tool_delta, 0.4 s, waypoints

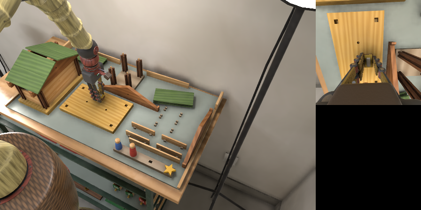R -273 956 845, 0 100 0, 45 0 89, 27. Base. Camera 1025, 0 77 63, 100 0 0

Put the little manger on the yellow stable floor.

R501500502500500500473 B500500500
